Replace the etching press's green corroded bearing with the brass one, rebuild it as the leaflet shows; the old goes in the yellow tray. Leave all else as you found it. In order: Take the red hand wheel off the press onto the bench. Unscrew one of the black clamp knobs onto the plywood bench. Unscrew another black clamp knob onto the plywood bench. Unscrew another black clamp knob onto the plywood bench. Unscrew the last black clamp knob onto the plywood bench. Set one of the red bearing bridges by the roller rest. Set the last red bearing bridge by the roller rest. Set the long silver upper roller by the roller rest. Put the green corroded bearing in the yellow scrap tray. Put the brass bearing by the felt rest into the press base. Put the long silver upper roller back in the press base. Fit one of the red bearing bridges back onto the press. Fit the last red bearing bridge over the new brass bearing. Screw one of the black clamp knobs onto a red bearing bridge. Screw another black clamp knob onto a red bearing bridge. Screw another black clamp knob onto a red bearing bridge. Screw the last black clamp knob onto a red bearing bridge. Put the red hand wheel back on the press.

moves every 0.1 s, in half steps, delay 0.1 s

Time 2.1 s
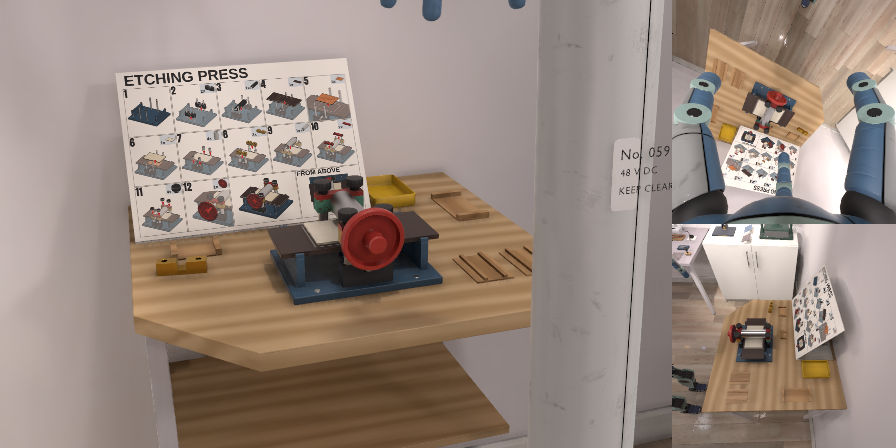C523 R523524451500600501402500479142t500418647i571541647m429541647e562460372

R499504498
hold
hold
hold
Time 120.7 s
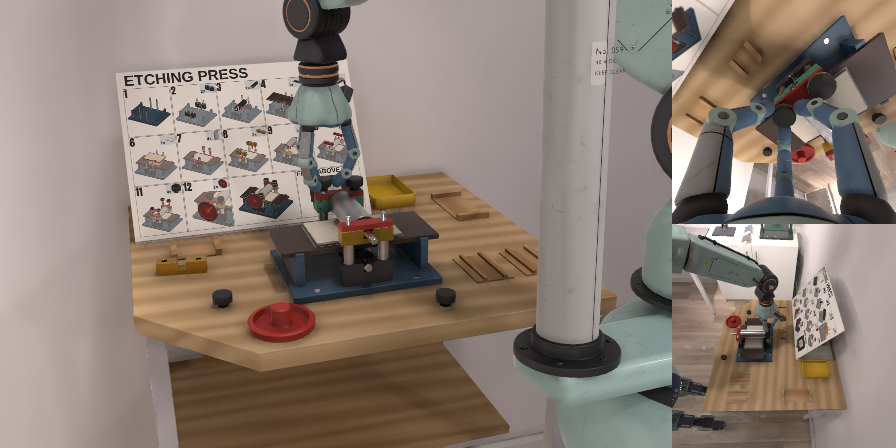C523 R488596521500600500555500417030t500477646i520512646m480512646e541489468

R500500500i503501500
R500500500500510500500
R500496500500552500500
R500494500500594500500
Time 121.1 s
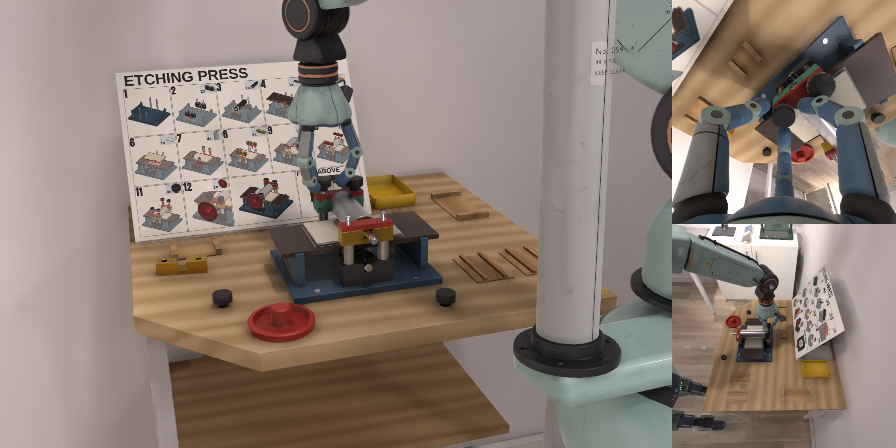C523 R488595520501600500540500409038t500473646i523513646m477514646e541489468

R500494500500612500500
R500498500502616499500
R500500500502618499500
R500500500500618500500
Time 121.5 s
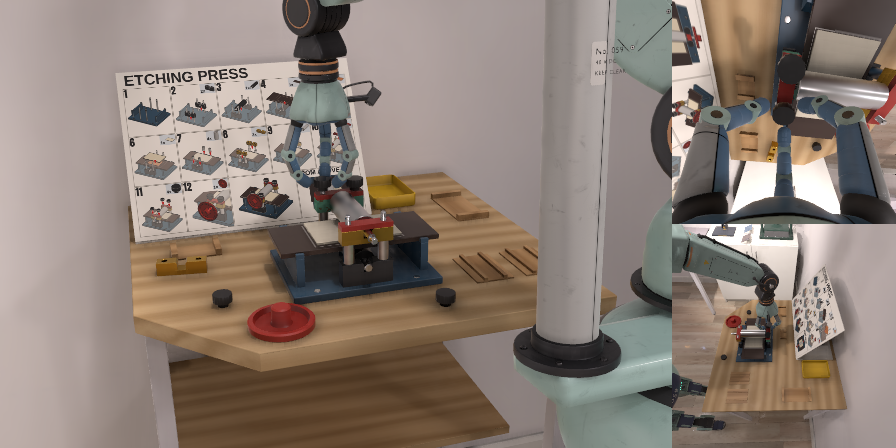C523 R488595520501600500466500406038t500473646i523513646m477514646e541488467

R500500500500618500500
R500500500502618499500
R500500500502618499500
R500500500500616500500
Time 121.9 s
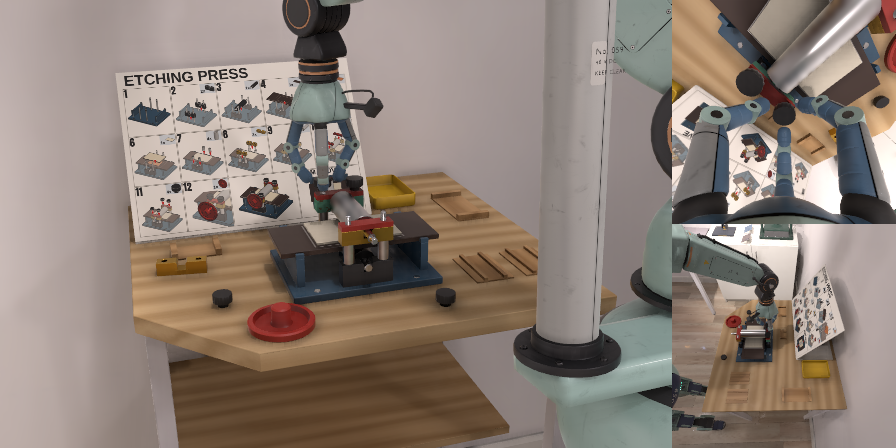C523 R488595520500600500405501468038t500473646i523513646m477514646e541488467

R500500500500618500500
R500500500500618500500
R500500500500618500500
R501500502500618500500
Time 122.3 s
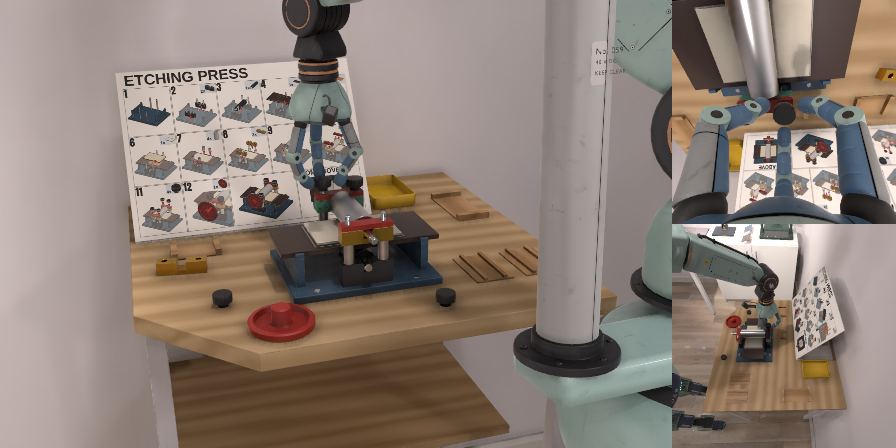C523 R488595520500600500416500555038t500473646i523513646m477514646e541488468

R500500500502618499500
R500500500502618499500
R500500500500618500500
R500500500500616500500
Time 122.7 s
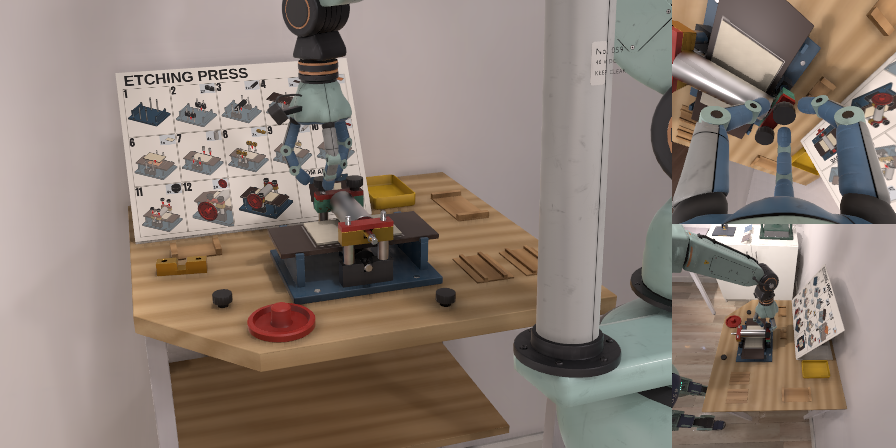C523 R488595521500600500491500600038t500473646i523513646m477514646e541488468

R500500500502618499500
R500500500502618499500
R500500500502618499500
R500500500502618499500
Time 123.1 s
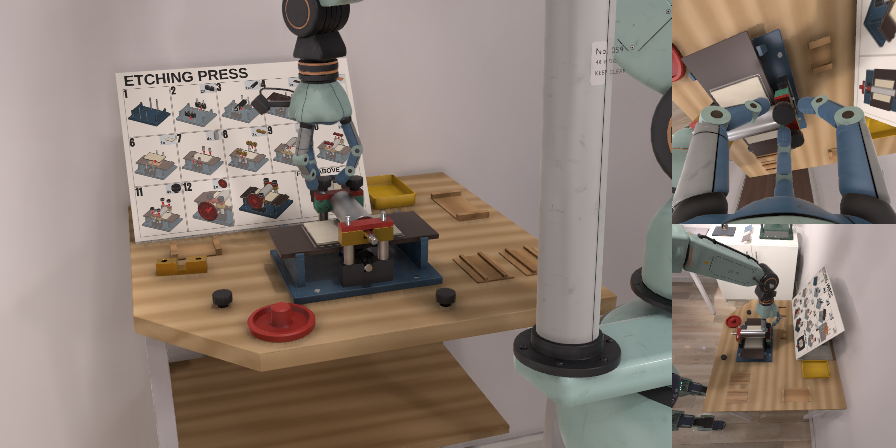C523 R488595521501600500573500569038t500473646i523513646m477514646e541488468

R500502500501616502500
R500504500501618502500t500504500i496498500m503498500
R500504500500618500500
R500504500501610497500t500504500i496498500
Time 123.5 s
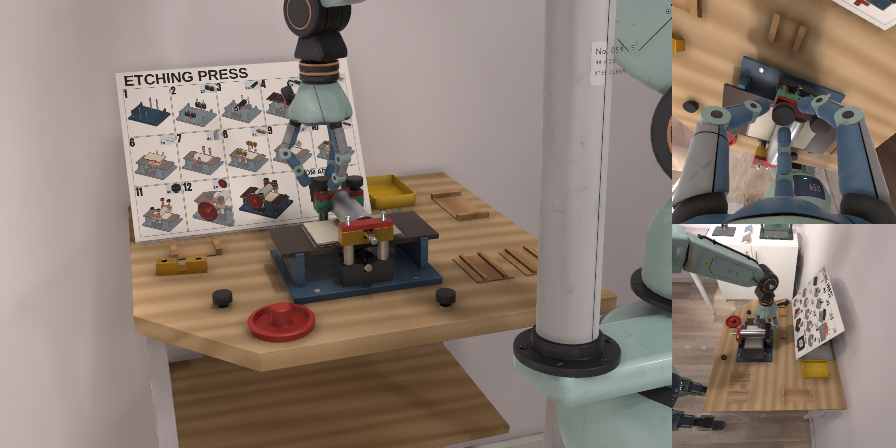C523 R488595521500600500597500475033t500476646i521512646m478513646e541488468

R500504500502568499500t500504500i496498500m503498500
R500502500500524500500t500504500i496498500
Rm503498500
Rt500501500i499500500m500500501
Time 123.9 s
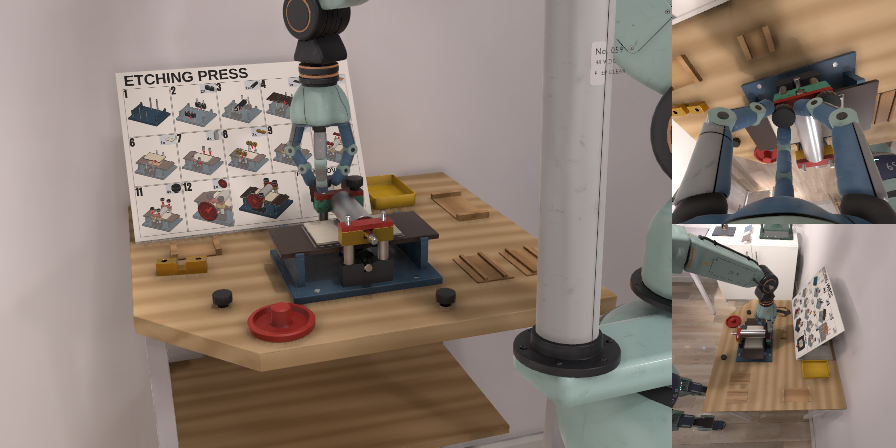C523 R488596521500600500585500447026t500479647i518510647m481511646e541489468

R500500500500490500500t500504498i496497497m504498498
R500500500500450500500t500505498i494496497m505497498
R500500500500406500500m505497497
R499498498500386500500t500506497i494496497m506497497
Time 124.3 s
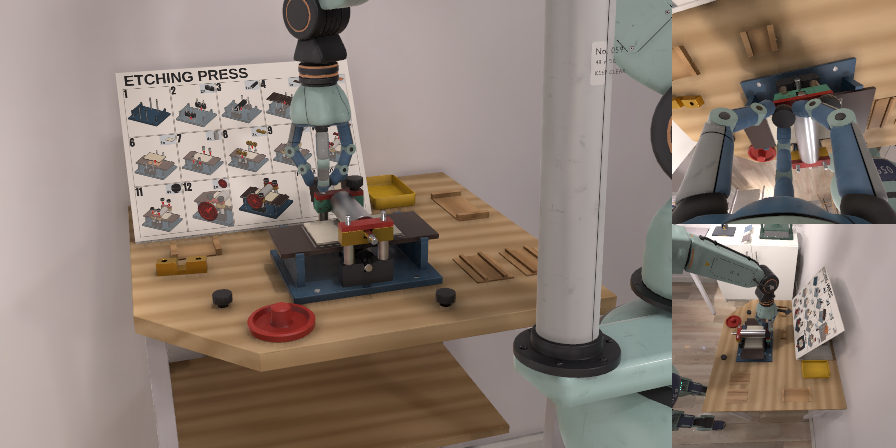C523 R488596521500600500596500471024t500480646i516510646m482510646e541489468

R501498497498382501500t500507497i493495497m508497497
R502498499498382501500t500508497i492494496m508496497
R502498499500384500500t500509496i490493495m509495496
R502498499500382500500t500510496i489492494m510495495
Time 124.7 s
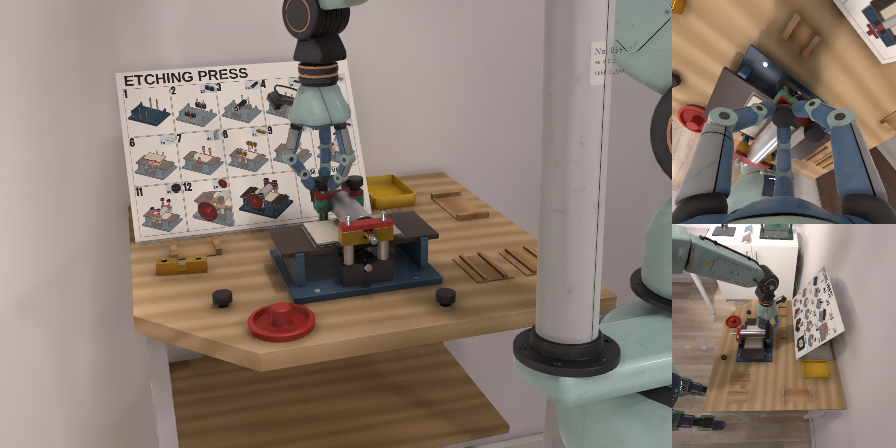C523 R488596521500600500576500566023t500480646i516509646m483509645e541489468

R500498500498382501500
R500498500498382501500
R503498501500382500500
R503498501500382500500
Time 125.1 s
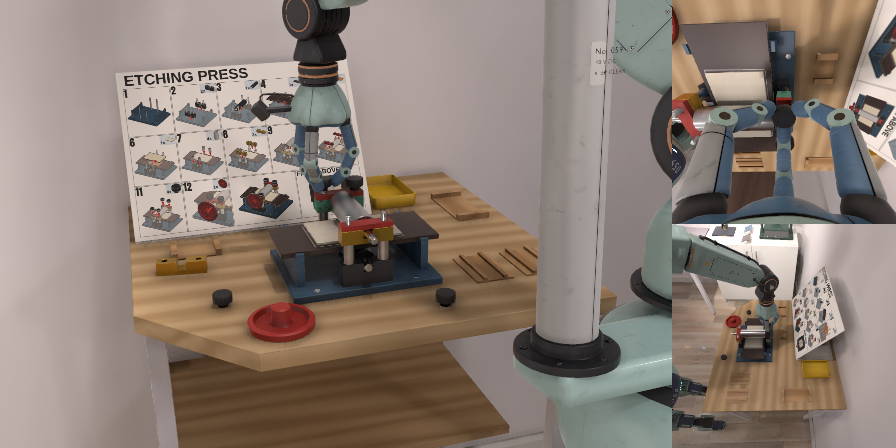C523 R488596520500600500495500600022t500480646i516509646m483510645e541489468

R500498500500384500500
R501498502498382501500
R500500500498380501500
R500500500500382500500
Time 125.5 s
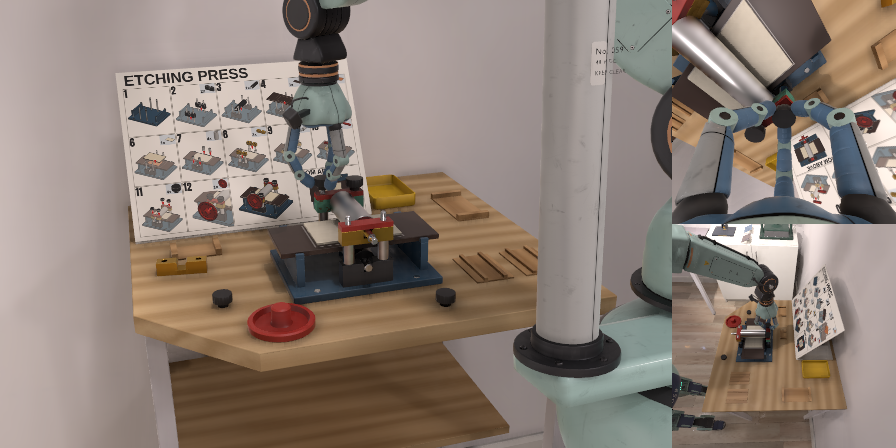C523 R488596521500600500426500567022t500480646i517508646m484510645e541489468

R500500500500384500500
R500500500500382500500
R500500500500382500500
R500500500500382500500i488494494m508493496
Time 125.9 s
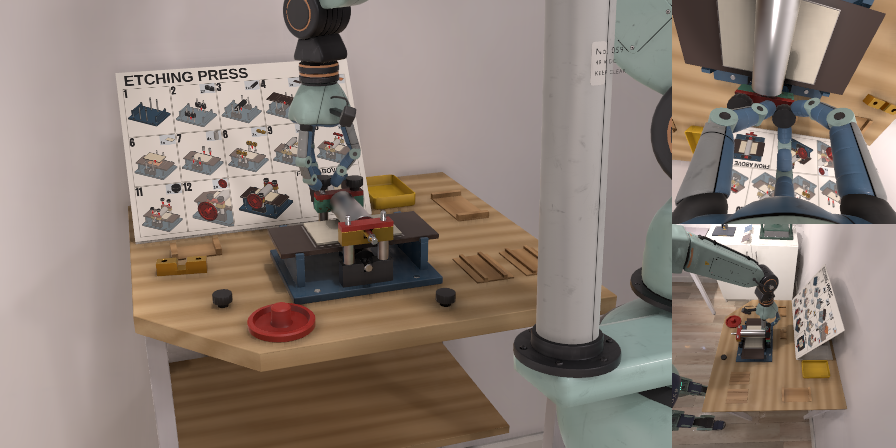C523 R488596521500600500404500473022t500481646i517508646m484510645e541488468

R500500500500382500500
R500500500500382500500
R500498500500384500500
R500496500500382500500
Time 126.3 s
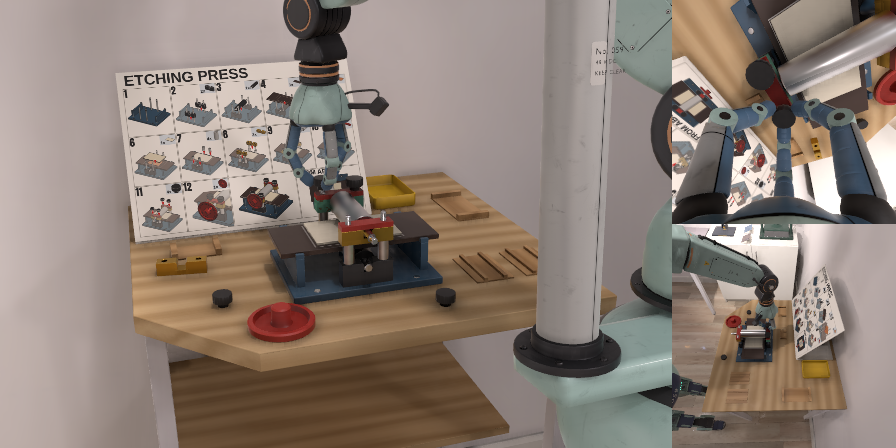C523 R488595521500600500461500408022t500481646i516509645m483510645e541488468

R500494500500382500500
R500488500500382500500
R500486500500390500500
R500490500500432500500
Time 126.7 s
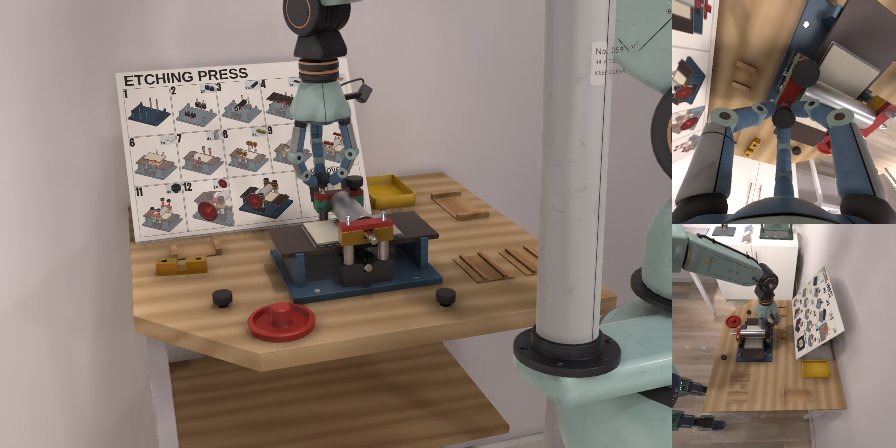C523 R488594521500600500537500407022t500481646i516509645m483510646e542487467

hold
Rt500508496i491494495m508495496
Rt500507497i493496497m506496497
R500498500500502500500
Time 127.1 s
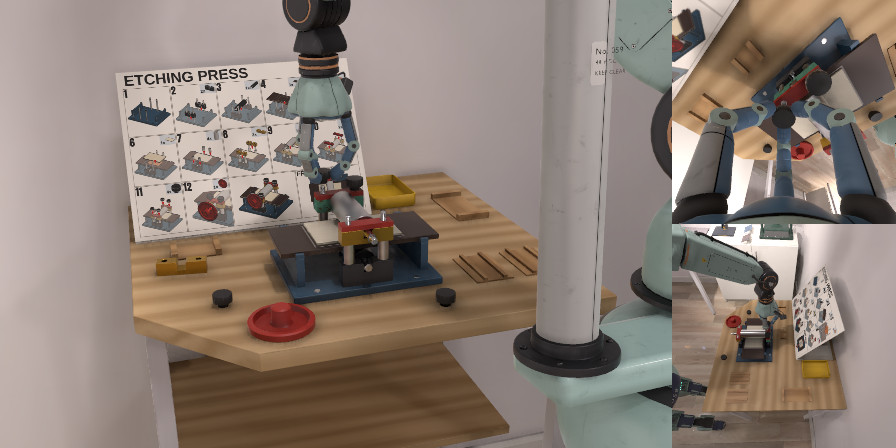C523 R488593521500600501555500416023t500480646i516509646m482510646e542487467

R503492501500510500500
R504486503500526500500i494495497m506496497
R511482510500558500500
R522482518500586500500
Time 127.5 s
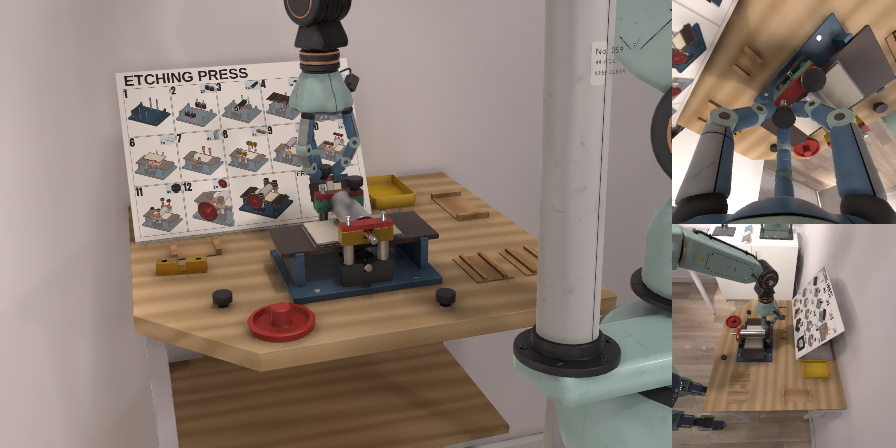C523 R489590522500600501534501406023t500480646i516509646m482510646e543486467

R534488526500602500500t500508497i492494496m508495497
R543494535499610498500t500509496i491493495m509495496
R547500540499612498500t500510495i489493494m510494495
R551506542502612499500
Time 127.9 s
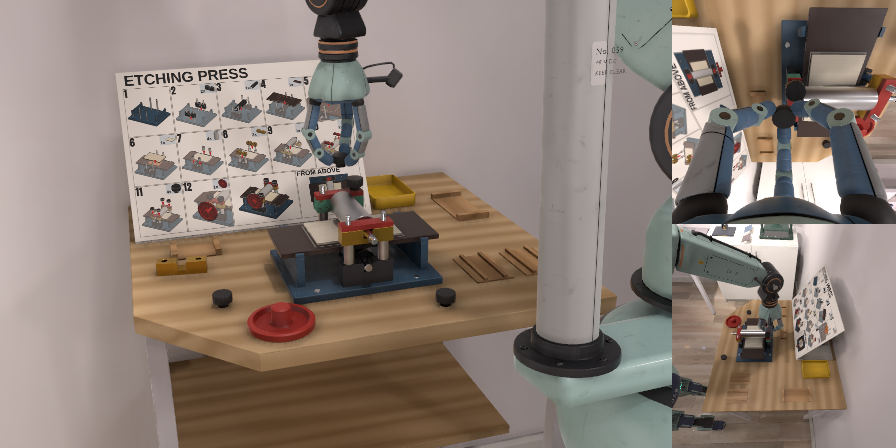C523 R498588529500600500455500411022t500481646i516509646m483510646e547486469

R553512543502612499500
R553520543500610500500t500509496
R553528543500612500500
R553536543502612499500
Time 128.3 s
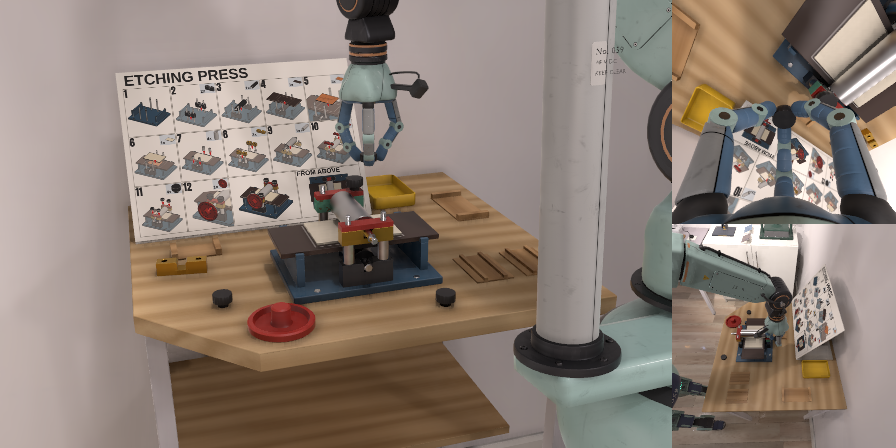C523 R512594540500600500401500487022t500481646i516509645m483510645e552488475

R553546542502612499500
R549558539502612499500
R542572533502610499500
R536586530500608500500
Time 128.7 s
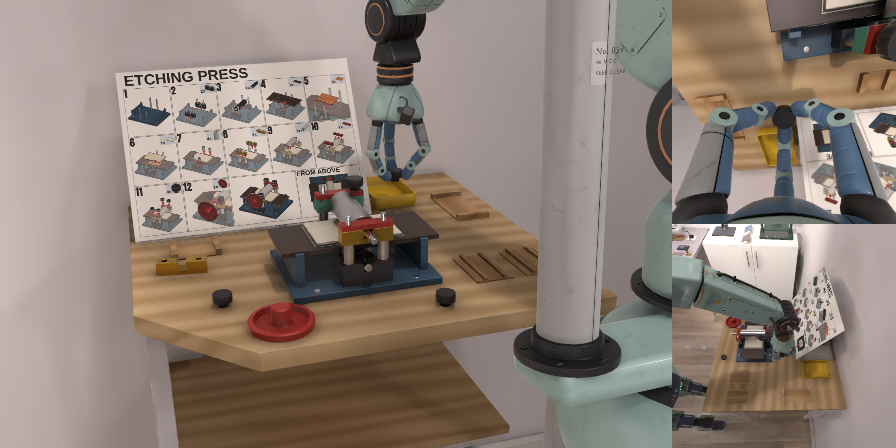C523 R522608548500600500425500566022t500481646i516509645m483510645e554495483

R523586520500588500500
R512578512502562499500
R504554503502532499500
R502530499
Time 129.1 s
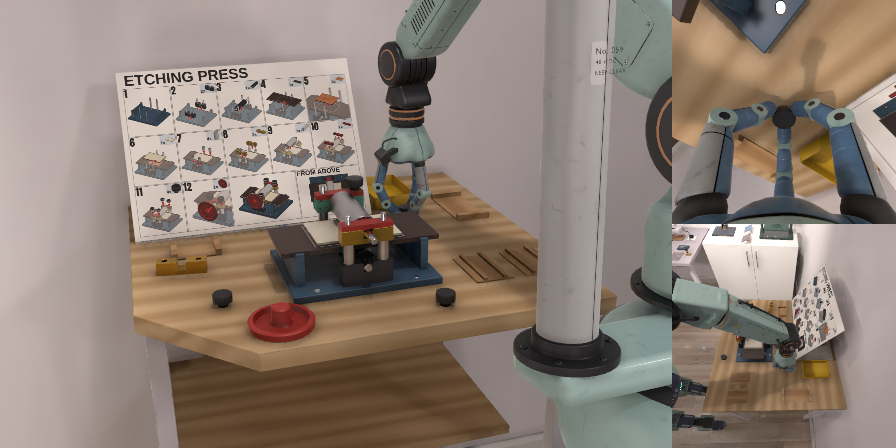C523 R524623550501600500456501590022t500481646i516509645m483510645e554505489

R500512500t500507497i491495496m507494496
Rt500506498i493496497m505495497
hold
R499500498
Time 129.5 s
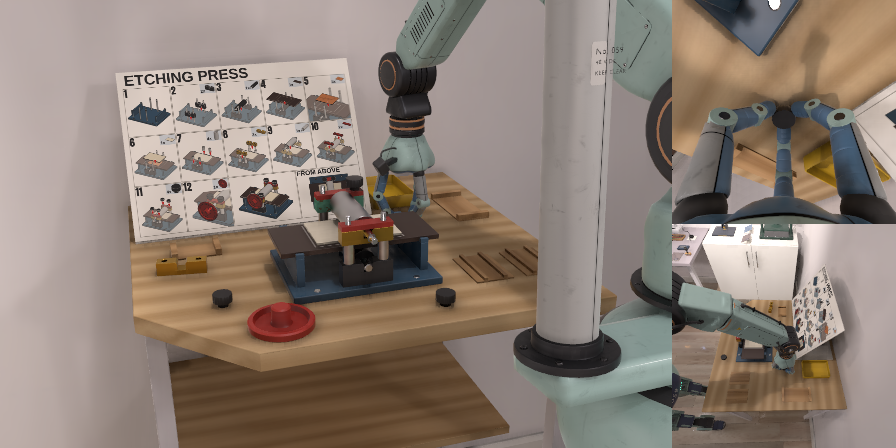C523 R524624550501600500456500590023t500480646i516509646m482510645e553505490

R499500498500502500500t500505498i495497498m505497498
Rt500502499i498499499m502499499
Rt500499500i501500500m499501500
Rt500497500i503501500m497501500
Rt500495500i504502500m496502500
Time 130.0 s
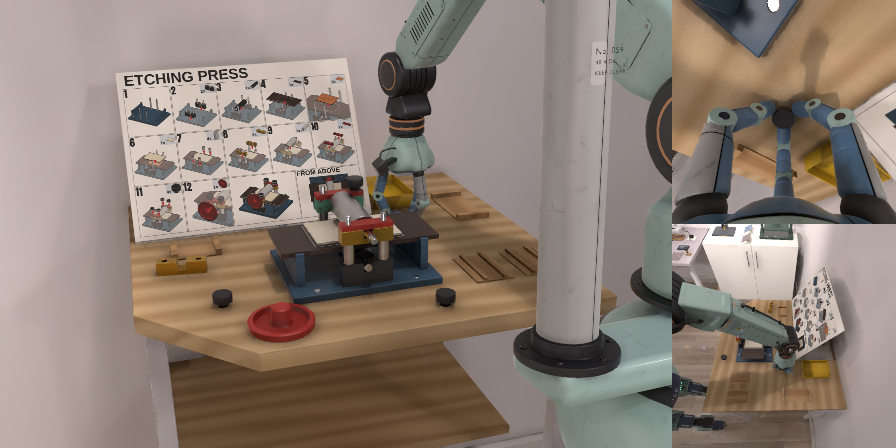C523 R524624550501600500456500590026t500479646i517510646m481511646e553505490

hold
Rt500497500i504502500
Rt500498500i503502500
Ri503502501m499501501
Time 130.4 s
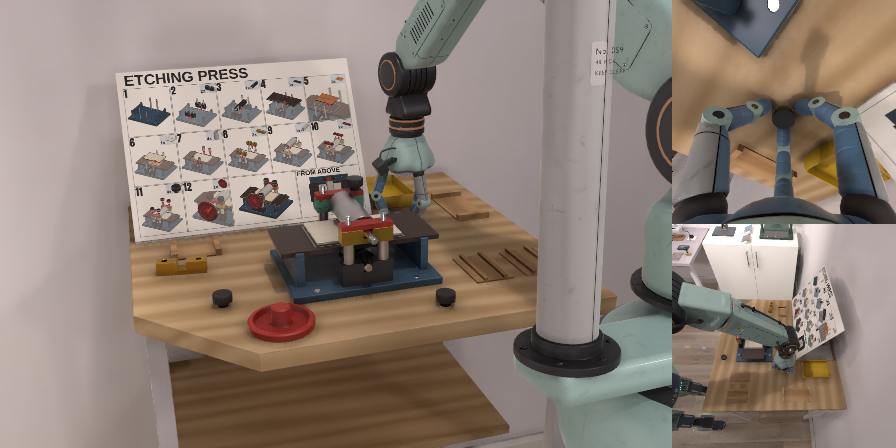C523 R524624550501600500456500590035t500474646i521512646m478512646e553505490

hold
hold
R500488500
R500472500500504500500
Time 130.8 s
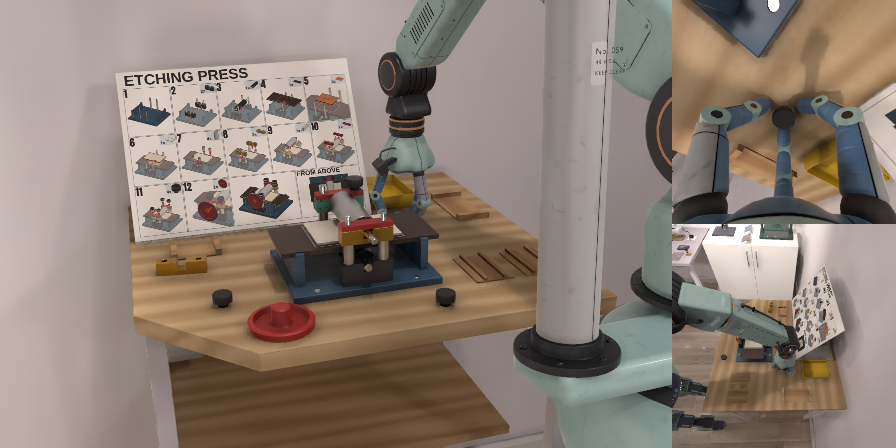C523 R524623550501600500456500590037t500473646i523513647m477513647e553505489

R496446495500530500500
R490424489500562500500
R481418478500586500500
R472424469500596500500
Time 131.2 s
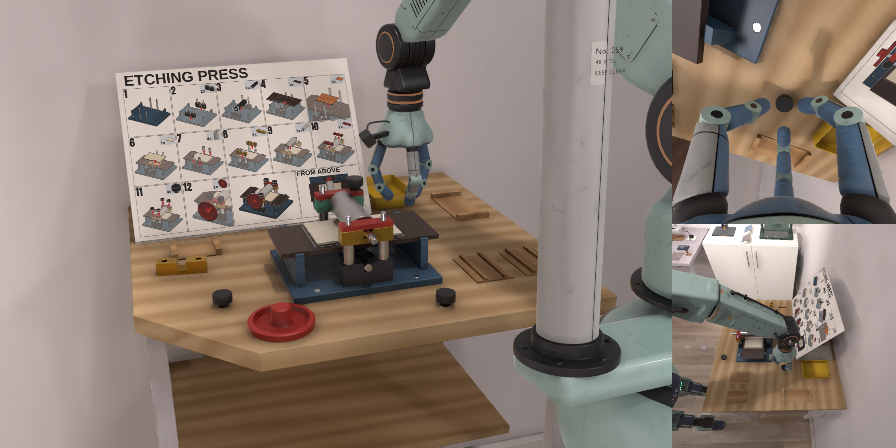C523 R522608547500600500497500600037t500473646i523513647m477513647e555496484

R465432463500602500500
R461442459500604500500
R460454457500604500500
R462462456499604498500
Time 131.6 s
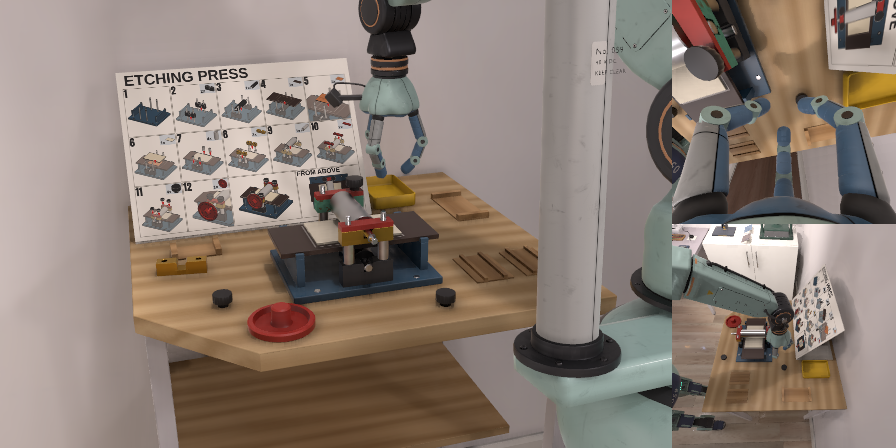C523 R514595538500600501568499573037t500473646i523513647m477513647e553487475

R460468457500604500500
R460476457500604500500
R463482460500606500500
R468490464500600500500
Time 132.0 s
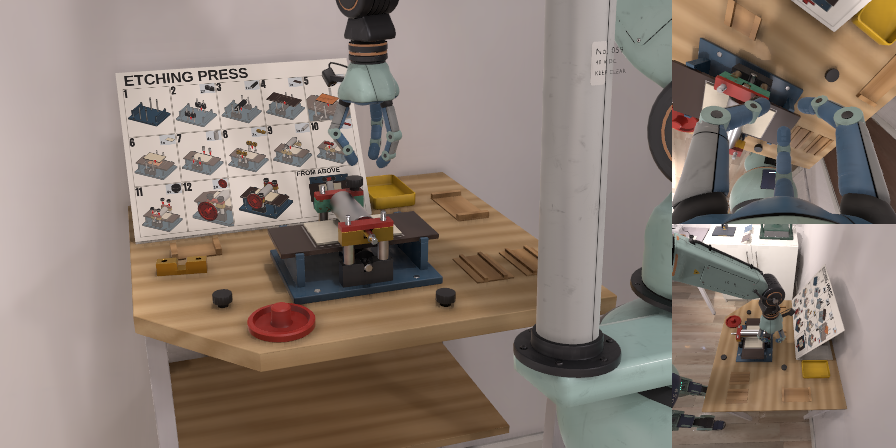C523 R504589528500600501600500492037t500473646i523513647m477513647e551483469

R474498472500590500500
R482504480500576500500
R490508489500556500500
R496506495500536500500
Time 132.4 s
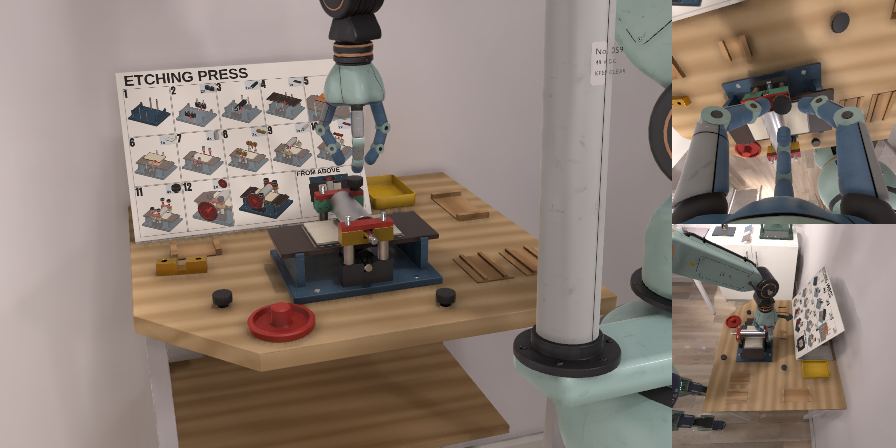C523 R501590524501600500583500444037t500473646i523513647m477513647e549483467

R499504498498518501500
hold
R500500500500500500500
hold
hold
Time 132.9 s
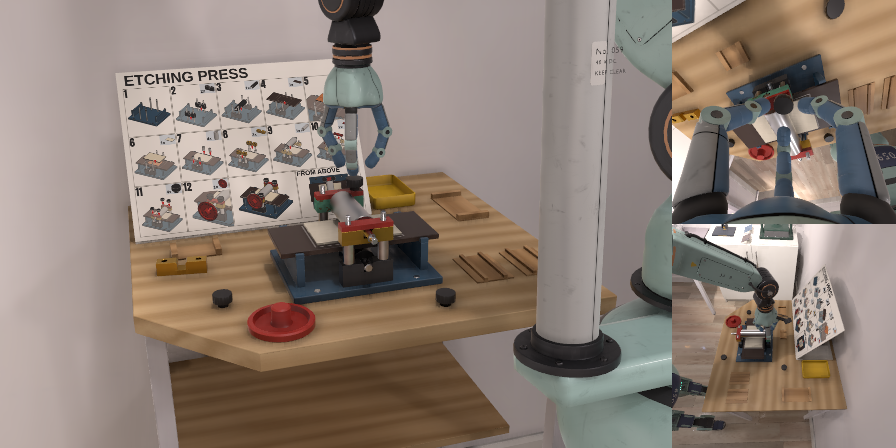C523 R501590524500600500580500440037t500473646i523513647m477513647e549483467

R500508500
R498516501
R498524501
R498528501501502502500
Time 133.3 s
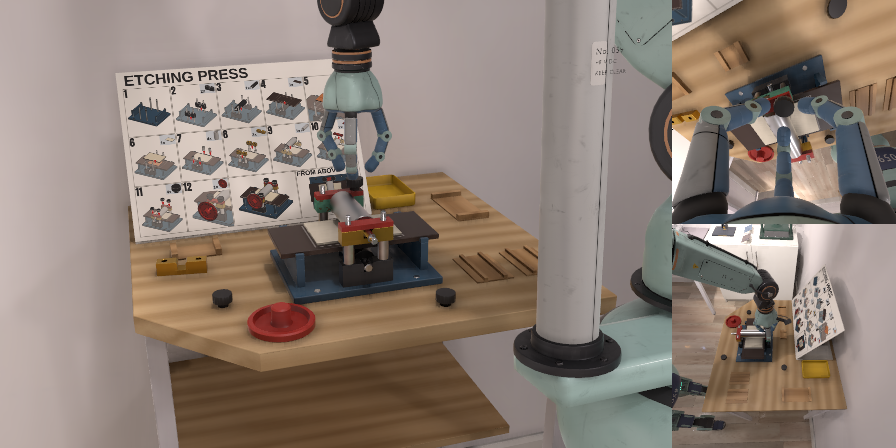C523 R500593524500600500580500440037t500473646i523513647m477513647e548484468

R500524500
R500516500
R500508500
hold
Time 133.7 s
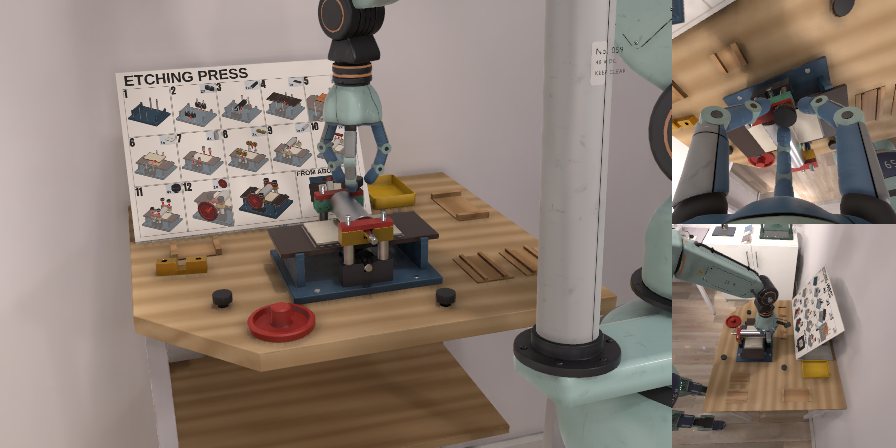C523 R500597524500600500580500440037t500473646i523513647m477513647e547485469

hold
Rt500504500i495497500m504498500
hold
Rt500504501m504498500
Rt500504501i496498500m505498500
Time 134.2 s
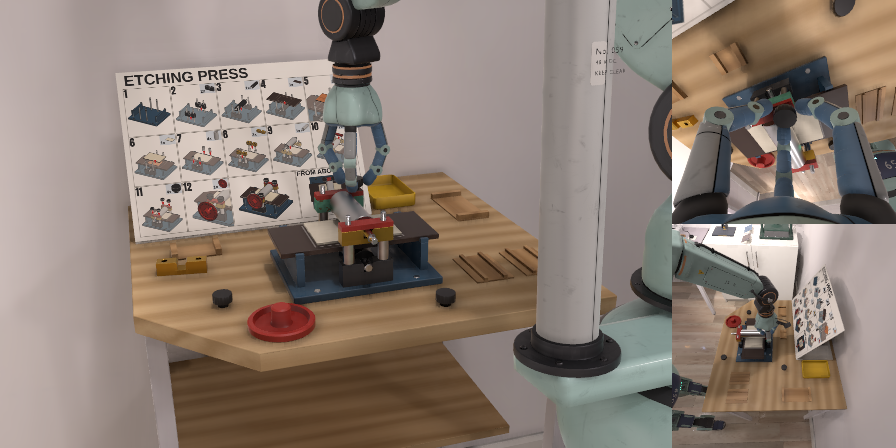C523 R500597524500600500580500440029t500477646i519511647m480511647e547485469

Rt500502500i499500500m502499500
Rt500504498i493496497m506496497
Rt500510495i485491492m514492493
Rt500512494i482490490m516491491
R500500500
Rm516491491
Ri483491491
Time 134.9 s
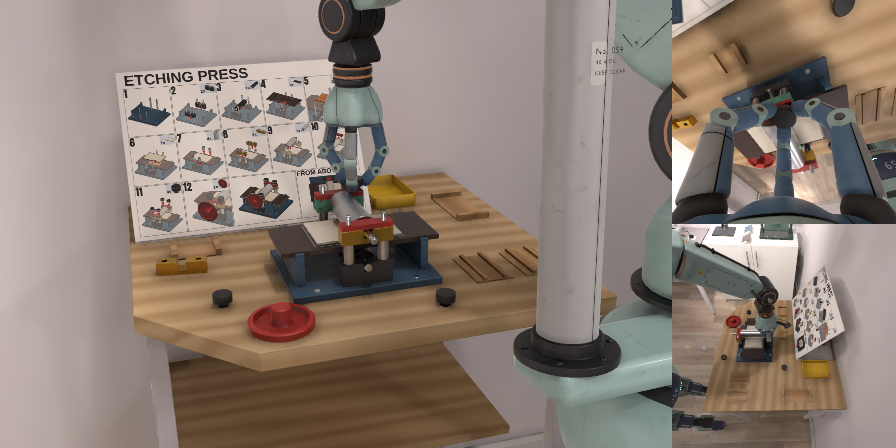C523 R501597524500600500580500440021t500482645i517509646m483509646e547485469

Rt500511495i482491490m517491490
hold
R500498500500490500500t500512494i481491489m518490489
R500498500500474500500i481490489
R500498500500462500500i481490489m519490489
R499498498500458500500t500513493i481488488m521491488
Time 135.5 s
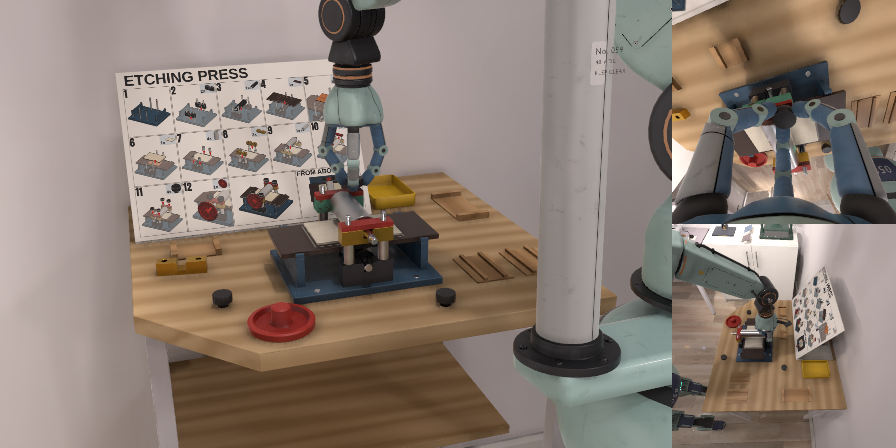C523 R501597524500600500589500454021t500482645i515511646m482507646e547485469

R499498498500458500500t500515492i480486486m524491486
R500498500500460500500i481484487
R500498500500454500500t500514493i481482487m525494487
R500498500500444500500i483481487m526496487
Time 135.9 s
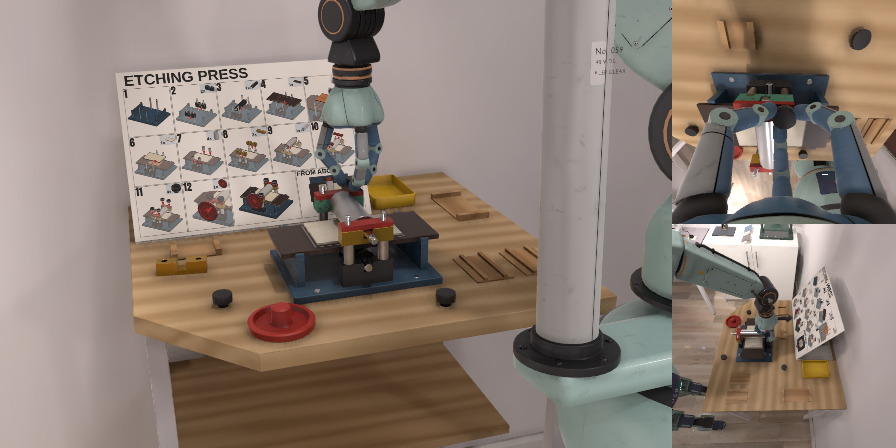C523 R500597524500600500599500485021t500483645i512513645m481503645e547486469

R500498500500428500500i484479487m527499487
R500496500500406500500i486477487m528502487
R500496500500392500500i488475487m528504487
R500498500500386500500i488474487m529505487
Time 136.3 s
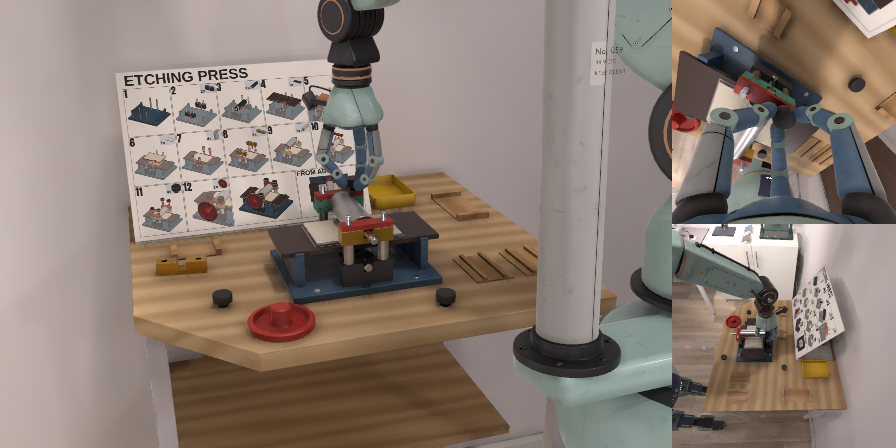C523 R501597523500600500581500559020t500482645i516511646m484506645e547485469

R499498503500386500500
R497498504498388501500t499514493i480481486m524498488
R495498504498388501500
R494498505501386502500i477484485m520496489
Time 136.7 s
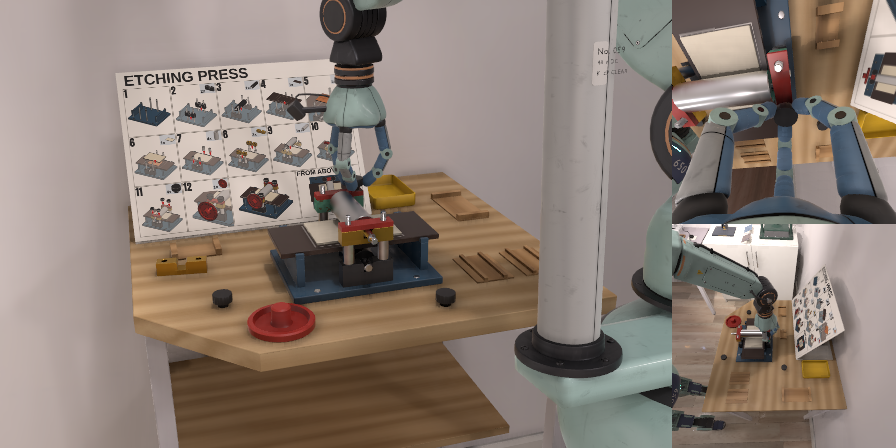C523 R501597524500600500519500598020t500482645i519508646m487509645e547485469

R493498503501386502500
R492498502500390500500
R494498501500388500500
R493498499500388500500
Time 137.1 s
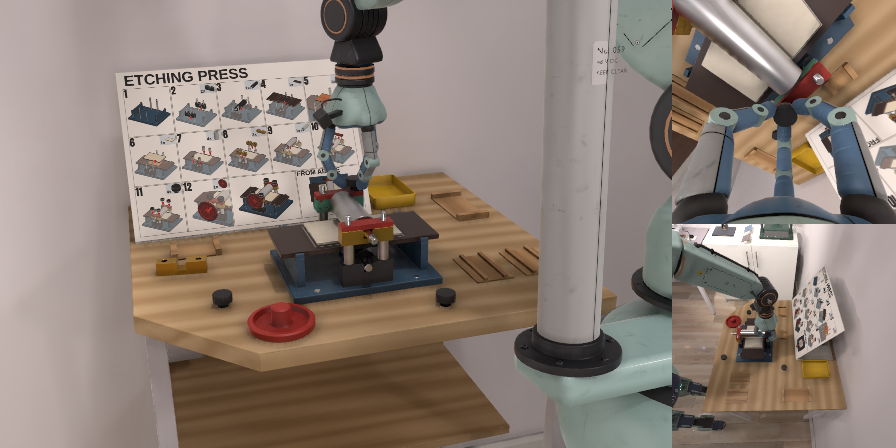C523 R501597524499600500430499571020t500482645i519509646m486508645e548485469

R495498498500388500500
R495498498500388500500
R496498495500388500500
R496498495500386500500
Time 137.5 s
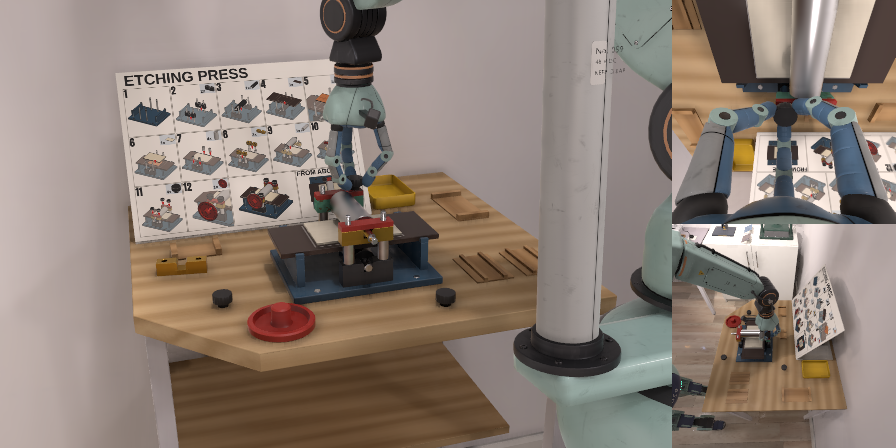C523 R501597524499600500400499504020t500482645i519508646m486508645e547485469

R497498495500388500500
R497498495500388500500
R500498496500388500500
R502498495500390500500i476484485
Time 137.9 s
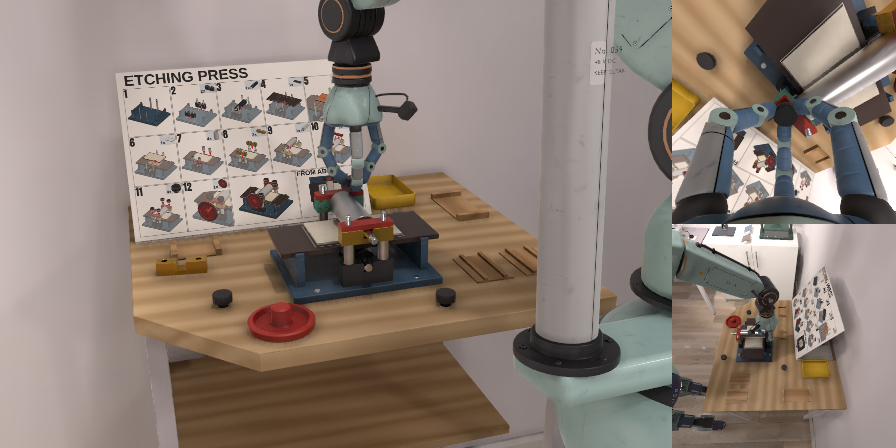C523 R500597524499600500439500421020t500482645i519508646m487508645e547486469

R503498496500388500500
R503498496500388500500
R504498498500388500500t500507497i487491494m510498496
R504498498500388500500t500499500i500499500m501500500
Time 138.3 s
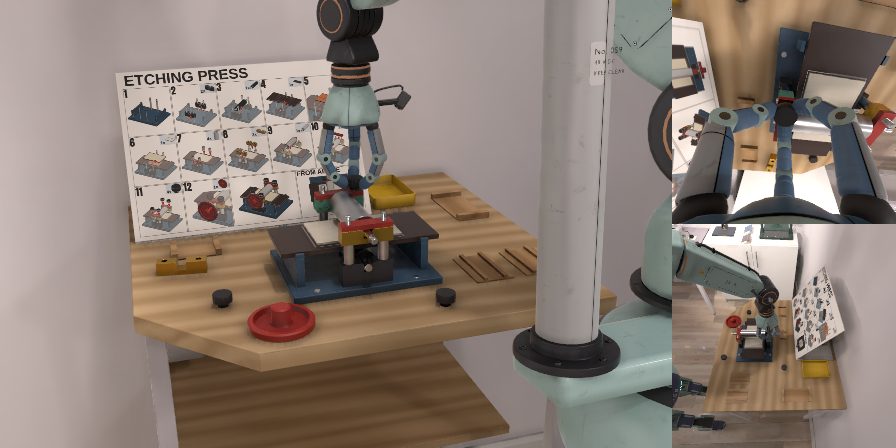C523 R500597524500600500520500402021t500482645i519510647m486508645e547486469

R504498500500412500500t500498500i502500500m499501500
R503500501501460502500t500496500i504501500m498503499
R503500501t500496500i504501500m498503499
R502500499500500500500t500497500i503501500
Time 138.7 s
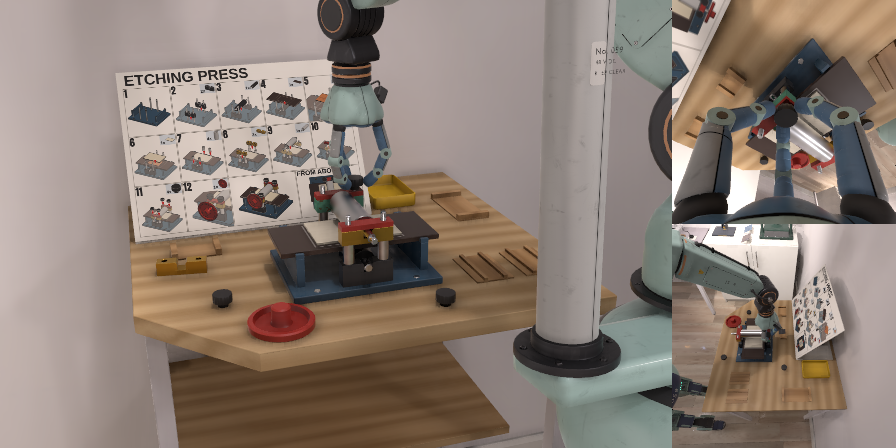C523 R500597524499600500547500412030t500478645i523511647m482510645e547485469

hold
R500498500500528500500m500501500
R500494500500574500500
R500494500500606500500t500499501i500501500m497502501
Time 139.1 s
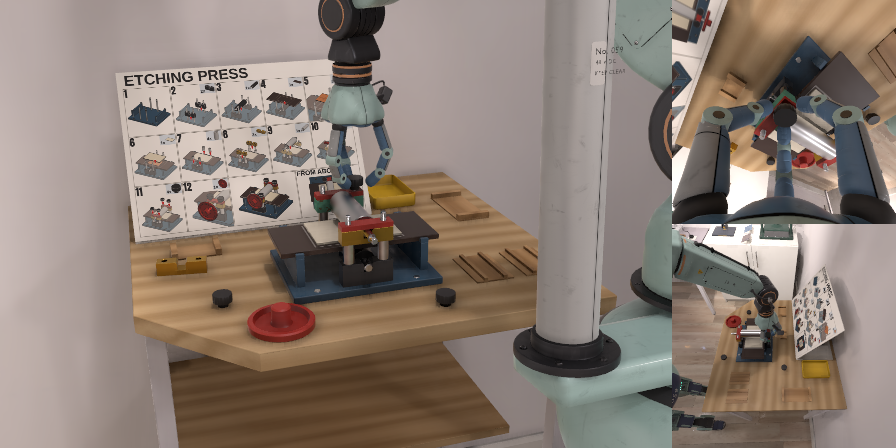C523 R500596524499600500511500401031t500477645i524511647m482511645e548485469

R500496500500618500500t500497501m496502501
R500498500500616500500i500502500m496502501
R500500500499616498500
R500500500499618498500t500498501
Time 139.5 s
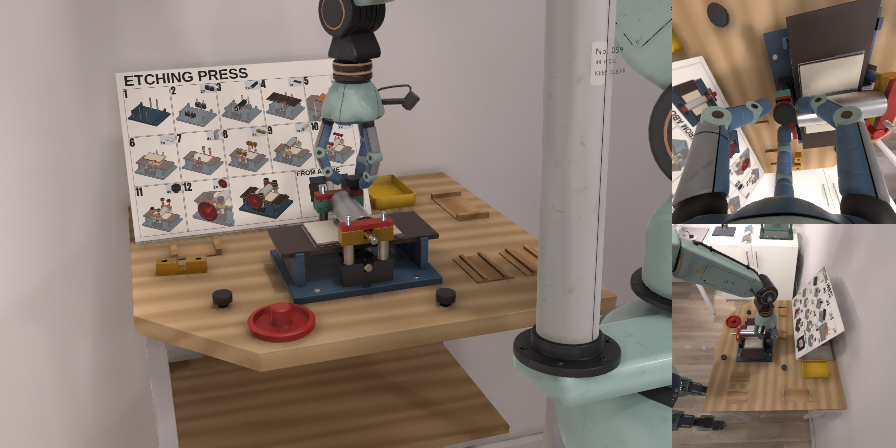C523 R500596524500600500430500429036t500474646i523513647m478513646e548485469

R500500500500620500500
R500500500500616500500
R500500500500616500500
R500500500500618500500
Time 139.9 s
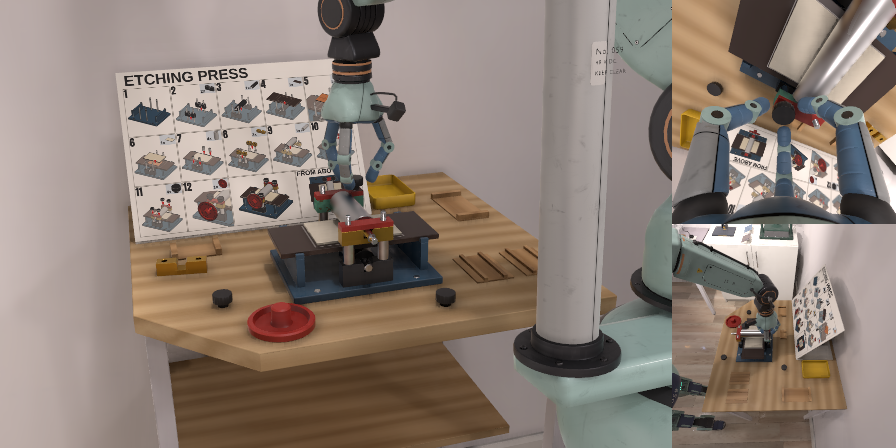C523 R500596524500600500401500511038t500473647i524513647m477513646e548485469

R500500500500618500500
R500500500500618500500
R500500500500616500500
R500500500500618500500
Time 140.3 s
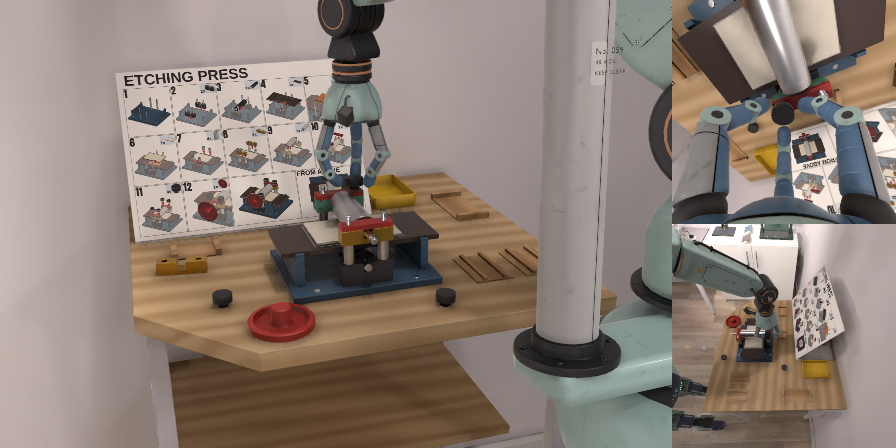C523 R500596524500600500447500585038t500473647i524513647m477513646e548485469

R500500500500618500500
R500500500500618500500
R500500500500618500500
R500500500500618500500
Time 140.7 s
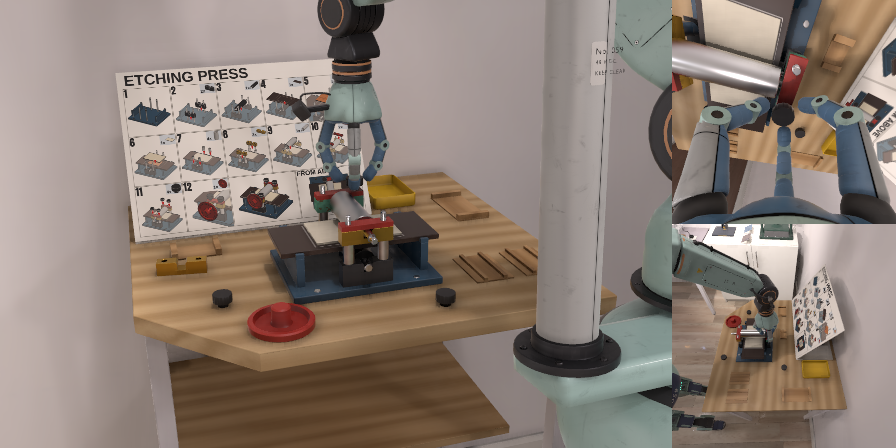C523 R500596524500600500523500597038t500473647i524513647m477513646e548485469

R500500500500618500500
R500500500500618500500
R500500500502618499500
R500502500502618499500
